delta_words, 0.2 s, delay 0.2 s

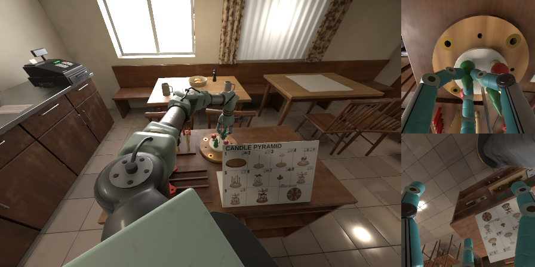R 426 280 -46, 0 100 0, -56 0 83, 142, tips 0 -82 147, 71 41 147, -71 41 147. L 146 562 638, -2 100 3, 62 4 -79, 11, tips 0 13 146, 13 -7 146, -12 -7 146. Base. Head 56 41. Camera 671, 0 66 75, 100 0 0

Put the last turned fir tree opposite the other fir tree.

R right 0 L down 6 close 11t500496498i494503498m506503497 B500500500 E499500
